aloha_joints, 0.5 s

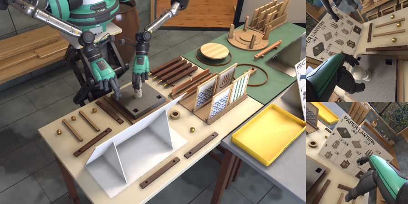R joints -34 131 24 128 59 -43 87, 453 -208 236, 0 0 -100, 100 0 0, 96, tips 15 -12 123, 24 105 124, 6 106 125, -10 40 66, -21 39 59. L joints 78 41 -101 120 44 -50 47, 382 -7 125, -1 1 -100, -67 74 1, 56, tips 15 -11 124, 24 -82 125, 6 -82 125, -10 -41 66, -22 -39 60. Torso joints 323. Base. Camera 1241 -667 980, -55 49 -67, 66 75 1
[1.365, 0.714, -1.762, 2.094, 0.766, -0.874, 0.812, 0.59, 0.015, -0.011, 0.124, 0.024, -0.082, 0.125, 0.006, -0.082, 0.125, -0.010, -0.041, 0.066, -0.022, -0.039, 0.060, -0.600, 2.287, 0.425, 2.238, 1.028, -0.749, 1.517, 1.00, 0.015, -0.012, 0.123, 0.024, 0.105, 0.124, 0.006, 0.106, 0.125, -0.010, 0.040, 0.066, -0.021, 0.039, 0.059, 0.323, 0.000, 0.000, 0.000]

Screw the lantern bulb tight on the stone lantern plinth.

[1.177, 0.439, -1.627, 2.066, 0.466, -1.689, 1.762, 0.59, 0.015, -0.011, 0.124, 0.024, -0.083, 0.125, 0.007, -0.082, 0.125, -0.010, -0.040, 0.066, -0.021, -0.039, 0.060, -0.591, 2.286, 0.425, 2.241, 1.035, -0.751, 1.512, 1.00, 0.015, -0.012, 0.123, 0.023, 0.106, 0.124, 0.006, 0.106, 0.125, -0.010, 0.040, 0.066, -0.021, 0.039, 0.059, 0.321, 0.000, 0.000, 0.000]
